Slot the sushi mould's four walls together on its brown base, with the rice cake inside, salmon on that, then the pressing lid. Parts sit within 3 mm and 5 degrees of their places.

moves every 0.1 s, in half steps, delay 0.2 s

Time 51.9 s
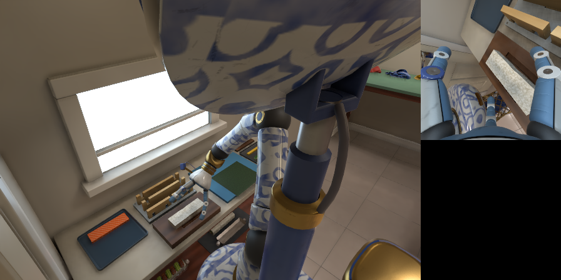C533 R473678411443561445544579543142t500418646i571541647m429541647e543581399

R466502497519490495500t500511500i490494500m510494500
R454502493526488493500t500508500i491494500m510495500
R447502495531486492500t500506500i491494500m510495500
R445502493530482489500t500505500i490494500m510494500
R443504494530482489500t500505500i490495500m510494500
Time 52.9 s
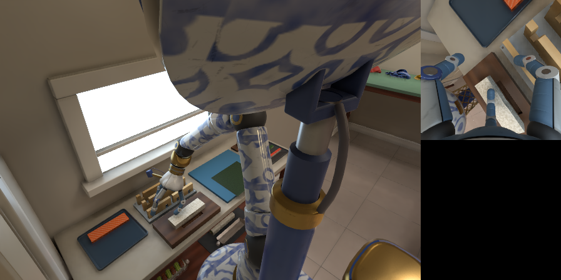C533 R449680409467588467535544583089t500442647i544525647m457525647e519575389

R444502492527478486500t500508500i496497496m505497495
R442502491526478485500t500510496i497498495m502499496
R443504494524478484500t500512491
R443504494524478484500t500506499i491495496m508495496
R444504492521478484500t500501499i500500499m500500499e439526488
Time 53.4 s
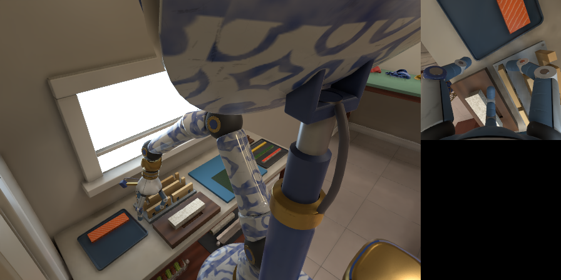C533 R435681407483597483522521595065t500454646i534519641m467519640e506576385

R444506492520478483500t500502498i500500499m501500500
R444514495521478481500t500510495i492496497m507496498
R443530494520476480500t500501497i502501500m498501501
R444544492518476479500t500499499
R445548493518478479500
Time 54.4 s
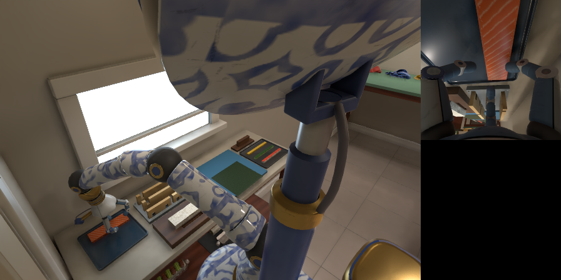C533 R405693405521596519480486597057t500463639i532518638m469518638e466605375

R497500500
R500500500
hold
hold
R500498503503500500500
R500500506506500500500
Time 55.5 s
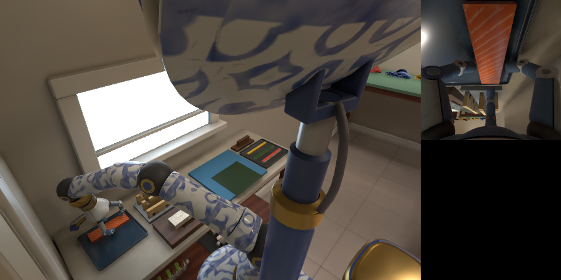C533 R402696405525593526474481595057t500463639i532518638m468518638e461612372

R500510500t500504498i496498499m503498499
R500510500
R499510502
R499510502
R499512502t500501500m501500500
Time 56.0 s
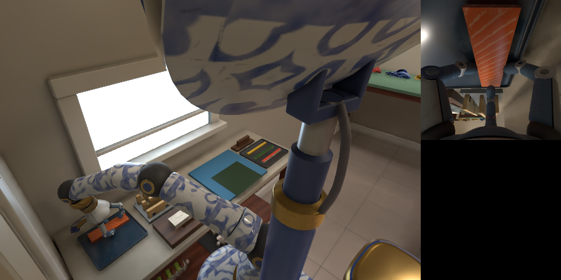C533 R402697405525594525474481595050t500466636i528517636m471517637e461612372

hold
R496512502
Rt500501500i501499500m501499499
R499510502i501499499m501499498
hold
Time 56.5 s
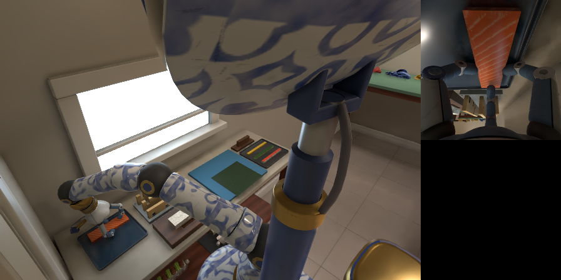C533 R401698405524594525474481595047t500467635i525517635m472516637e461612372

Rt500502499
Rt500503497i500498498m502499497
R500504503
R502498501
R500484500t500503499i499498499m502499498
R500468500
R501454498
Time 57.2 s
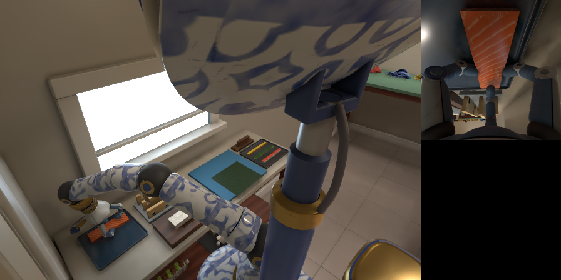C533 R401698405524594526474481595043t500469632i525516632m475514633e461612372

R500444500t500504500i497497499m502499500
R500438500t500503500i498498499m501499500
R500438500t500502500i499498500
R498440499
R498440499m499500501
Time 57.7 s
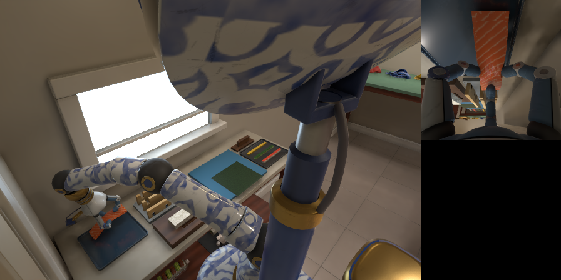C533 R401685405525593525474481595038t500472632i523514632m477513632e463607371

R500440500
R500440500
R500438500
R502436504
R500440503
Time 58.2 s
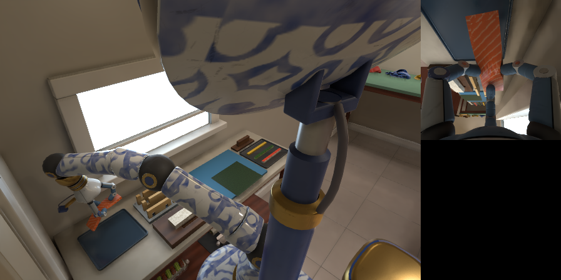C533 R401669404525593525473482595039t500472633i526511633m477513632e464604369

R500446503
R505458504
R510472503
R530484504
R555494507e557428516
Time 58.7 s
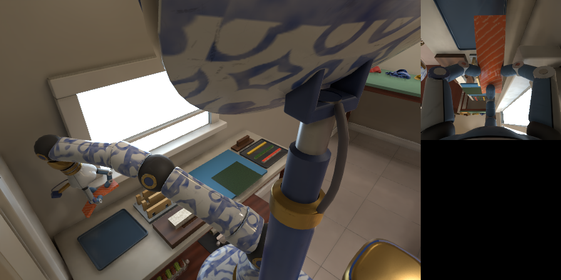C533 R401654404525594525474481595039t500472633i524514633m477513632e464603368

R577496508
R593496510
R602496510
R605498512
R603498511
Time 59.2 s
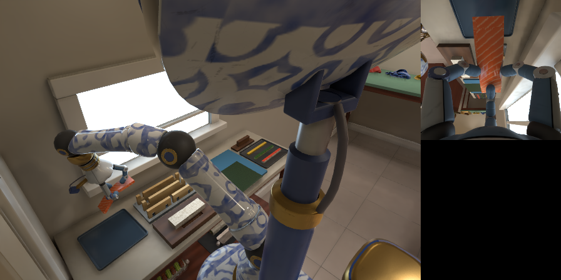C533 R418651407525593526474481595039t500472633i524514633m476513632e481584370

R603500511497500497500
R602504513
R603510514
R603522514
R600534511
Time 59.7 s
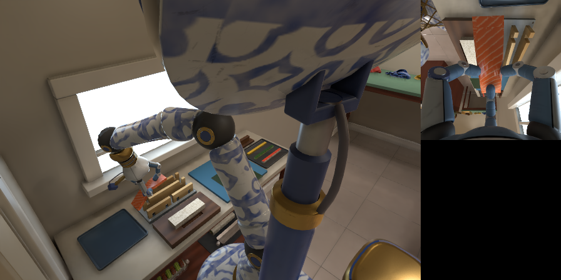C533 R446652410525594525474482595039t500472633i524514633m476513632e503568365

R592544512
R580548510
R556548508
R533548504499500502500
R514550502
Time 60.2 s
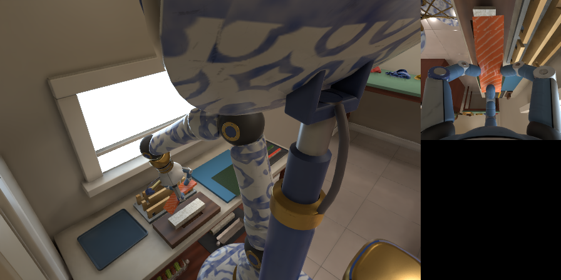C533 R473662413525594525474482595039t500472633i524514633m476513632e516562359

R506548500
R500540500
R500532500
R500520500
R498508499
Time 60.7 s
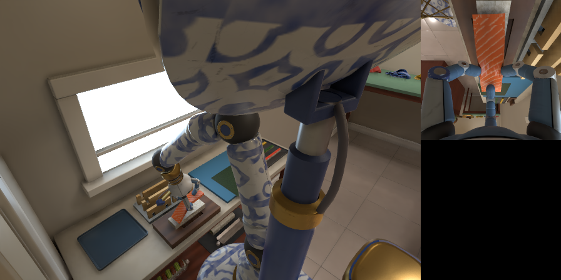C533 R477675414525594524474482595039t500472633i524514633m476513632e513564363

R498502499
R500500500
hold
hold
hold
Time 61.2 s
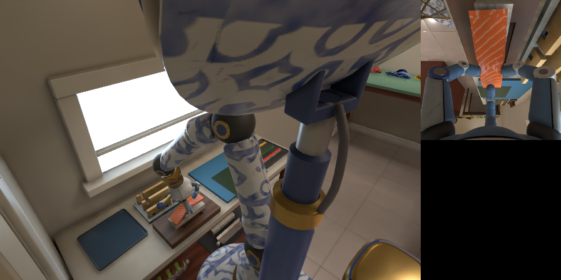C533 R477678414524594524474482595039t500472633i524514633m476513632e511565364

hold
hold
hold
hold
hold
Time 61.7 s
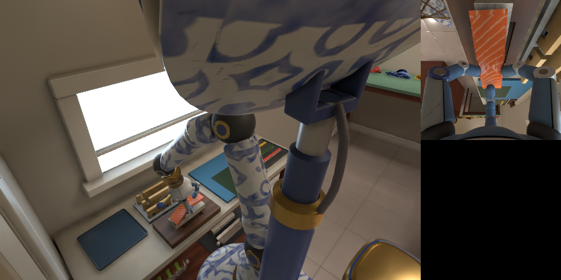C533 R477678414524594524474482595039t500472633i524514633m476513632e512565364

hold
hold
hold
hold
hold
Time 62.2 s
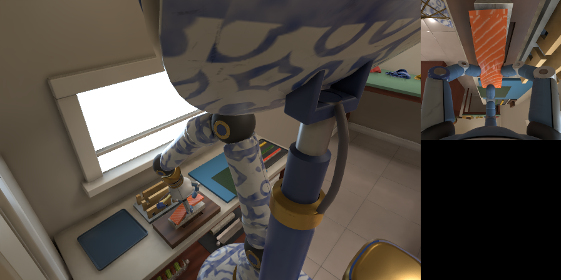C533 R477678414524594524474482595039t500472633i524514633m476513632e512565364

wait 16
R500502503500502500500
R499506507500504500500
R500510506500504500500
R502514501
R500516500
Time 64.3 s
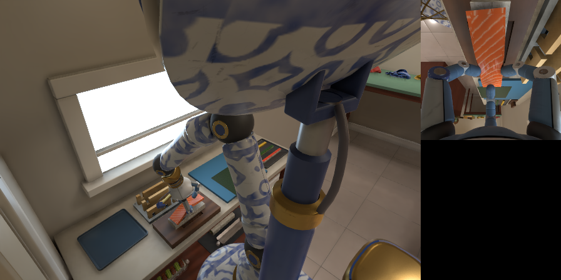C533 R477679415525594524476482595039t500472633i524514633m476513632e511565365

R500516500
R500518500
R500518500
R500516500
R500514500
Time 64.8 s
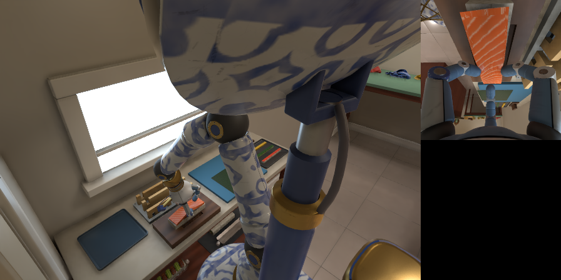C533 R477684415525594524476482595039t500472633i524514633m476513632e508567367

R500510500
hold
R500502500
hold
hold
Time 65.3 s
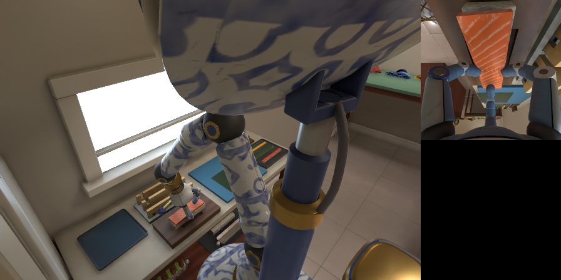C533 R477687415525594524476482595039t500472633i524514633m476513632e507568369

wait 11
R500494500
R500490500
R501484498
R500482500
R502486501498504499500
R502494501498506499500
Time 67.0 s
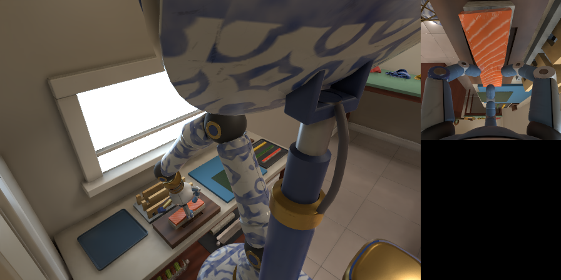C533 R477685415525594524476482595039t500472633i524514633m476513632e508567367

R502500501500506500500
R501504498
R501510498500502500500
R500516500
R500516500
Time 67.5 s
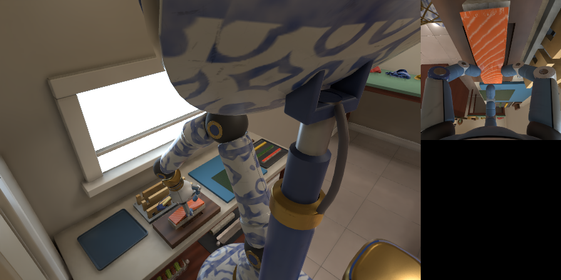C533 R478684415526594522480483596039t500472633i524514633m476513632e508567368

R500510500
R500504500
hold
hold
hold
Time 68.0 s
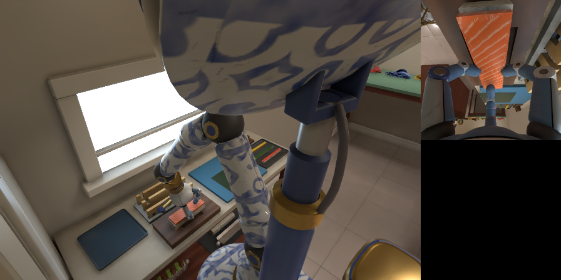C533 R478687415526594522480483596039t500472633i524514633m476513632e506568369

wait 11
Ri499500500m500501500
Rt500499500i501500500m498502500
Rt500497500i502501500m497502500
R500498500t500497500i503501500m497502500
Rt500498500
Rt500497500i503501499m498501500
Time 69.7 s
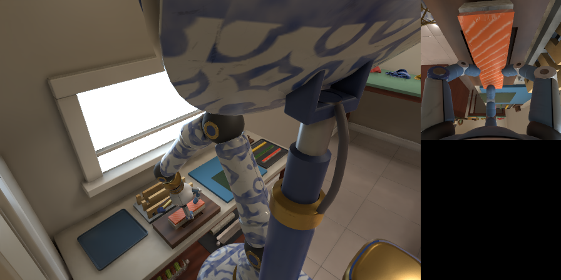C533 R478687415526594522480483596043t500470633i526515633m475515633e506568369

R500498500t500497501i503501500m498501501
R500496500t500497501i502501501
R500494500t500496504i503502505m496502505
R500494500t500499502i500500501m499501501
R500490500t500497505i504502506m495503506
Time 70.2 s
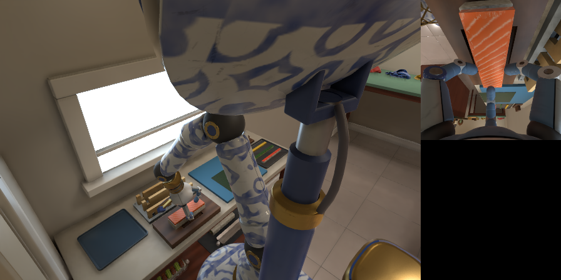C533 R478686415526594522480483596050t500466634i529517633m472516633e507568369

R500488500t500498504i500500501m499500500
R500482500i503502505m496502505
R500476500
R501474498
R501476498
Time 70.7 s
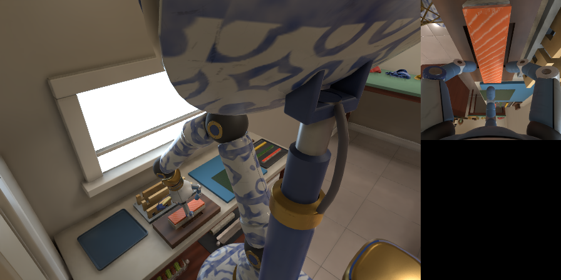C533 R477682415526594522480483596059t500463640i533519639m467519639e508567368

R500482500
hold
Rt500499501
hold
hold
Rt500496502i503501502m498502502
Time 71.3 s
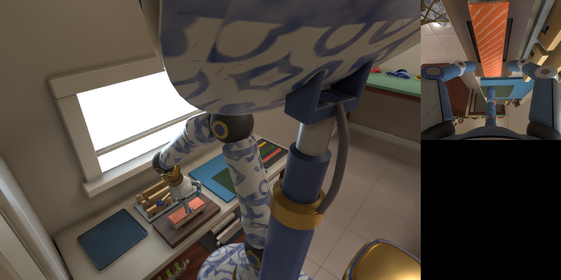C533 R478678415526594522480483596062t500462641i534520641m466519641e511565365

Rt500484506i513507506m488507506
Rt500469507i522512507m479513507
Rt500466505i529517505m471516505
Rt500472500i526515500m474515500
Rm483510498
Rt500492498m492505498
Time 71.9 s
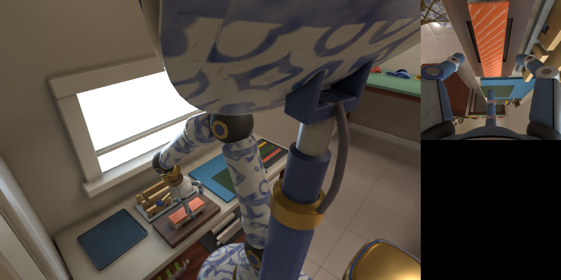C533 R478678415526594522480483596122t500429649i559534649m441534649e511565365

hold
Rt500499500
Rt500503500i499499500m501499500
R497500503t500512500i494497500m506496500
R495500506499498502500t500513500i489494500m510494500
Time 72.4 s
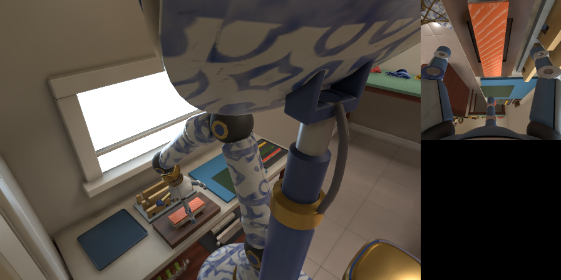C533 R478678415526594522480483596142t500417646i570540647m429541647e511565365

R487500512496492502500t500511500i490494500m510494500
R478500520492486504500t500507500i490494500m509495500
R470498530489484504500t500506500i490494500m509495500
R466498534488482505500t500505500i490494500m510495500e498514537
R460500535488478508500t500505500i490494500m509495500
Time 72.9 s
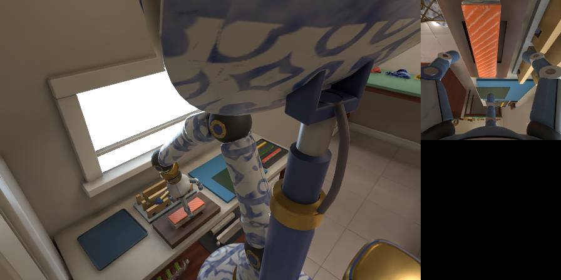C533 R474678418524595520475486596119t500432647i558534647m441534647e510566368

R461500537488478508500t500506500i490494500m509494500
R460500535488478508500t500507500i490494500m510494500
R462498536488478508500t500508500i490494500m510494500
R462498536489478509500t500509500i490494500m510494500
R462500536489478509500t500509500i489494500m510494500
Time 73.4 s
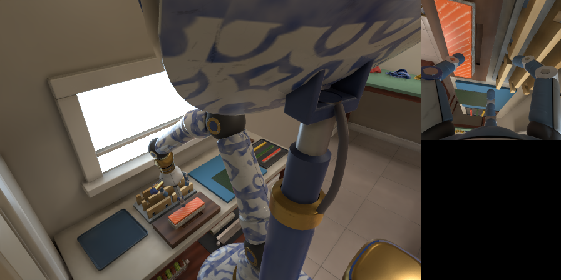C533 R464678427515598512457495590091t500441647i544525647m454526647e508571378

R462500536489478509500t500508500i489494500m511494500
R462500536491478511500t500510500i489494500m511494500
R463504534492480509500t500512500i490494500m511494500
R468510528494484508500t500512500i495497500m505497500
R478508520496488507500t500513500i496498500m505497500
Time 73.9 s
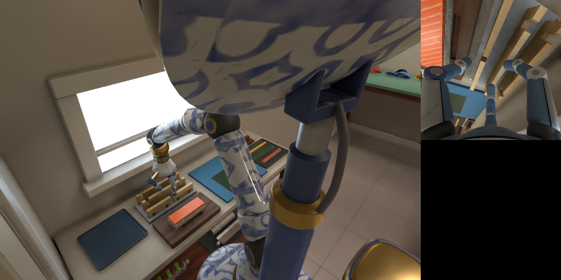C533 R452678438504600503437500578056t500456647i527516647m471517647e506581391

R488502511499494504500t500513500m504498500
R495500503499498502500t500505498i491495497m510494497
Rt500501500i499500500m502499500
Rt500502500
Rm497502501
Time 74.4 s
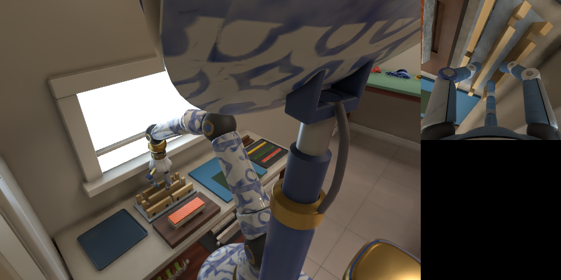C533 R447680442500600500431500573032t500473646i519511646m480511646e505584395

hold
R498502499502498501500i501500500
R498506496
R500516497503500500500
R500526500
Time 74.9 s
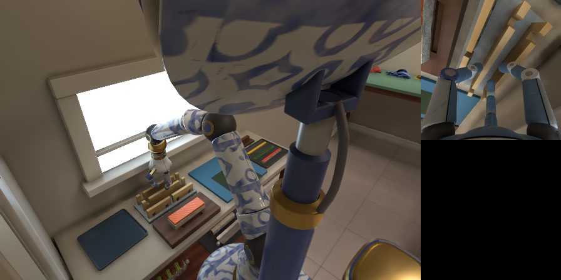C533 R447680441500600501431499572034t500475647i521513647m478513647e505584394

R500522500
R500514500
R500508500
hold
hold
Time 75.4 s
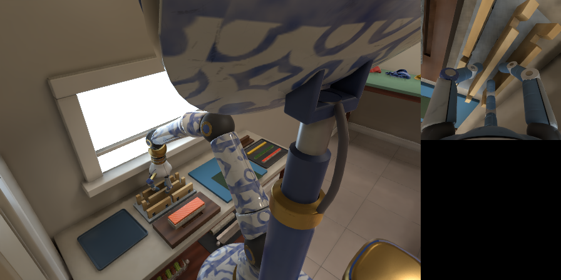C533 R447685441500600502431499572034t500475647i522512647m478513647e504585395

Rt500504500i496498500m504498500
Rt500505500i495497500m505497500
Rt500505500
Rt500505500i495497500m505497500
Rt500505500i495497500m505497500
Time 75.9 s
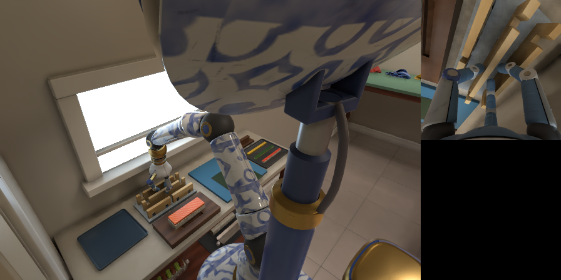C533 R447685441500600502431499572027t500479647i518511647m482511647e504585395

Rt500505500i495497500m505497500
Rt500501500i495497500m505497500
Ri495497499m505497499
Rt500500499i494496499m506496499
Ri494496499m506496499
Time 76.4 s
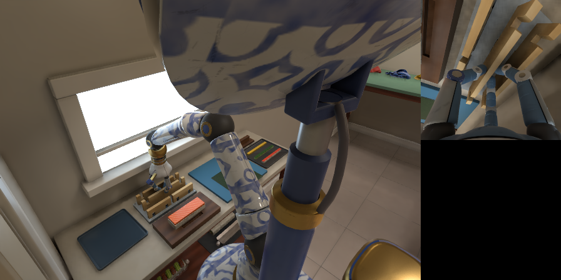C533 R447685441500600502431499572016t500482647i513508648m487508647e504585395

Rm503498499
Ri495496499m499500499
Rt500504498i498498498m503498498
Rt500509496i492494494m509494495
Rt500514494i487491490m515490491
R500500500t500515493i485490489m516490490
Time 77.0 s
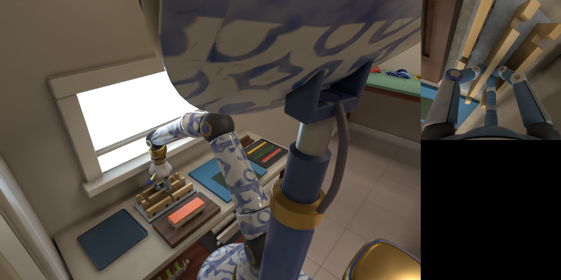C533 R447685441500600502431499572010t500480647i507505647m491506646e504585395

Rm514490491
hold
hold
R500494500m514490490
R501484498
R501464498
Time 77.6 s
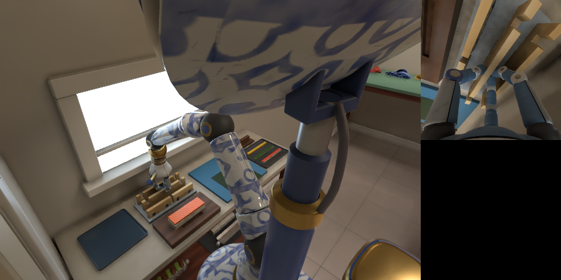C533 R447685441500600502431499572006t500482647i506505646m495505646e504585395

R501446498
R508438491
R520440480498500499500
R538458461497500497500
R552480444495500496500
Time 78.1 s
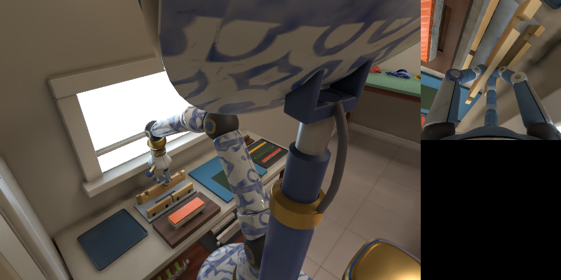C533 R448673440500600502431499573006t500482647i506505646m495505645e506581391

R561504437495500496500
R564524433495500496500
R554538446495500496500e525482479
R537540463
R520530480497500497500
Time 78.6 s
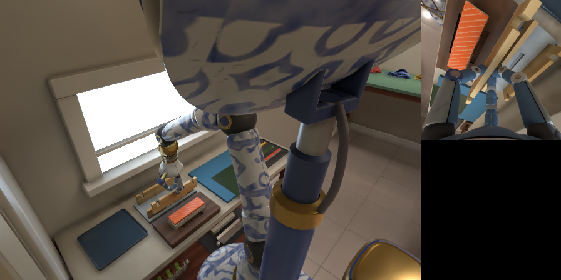C533 R463673424502600499431502572006t500482647i506505646m495505645e515570380

R508516491
hold
hold
hold
hold
hold
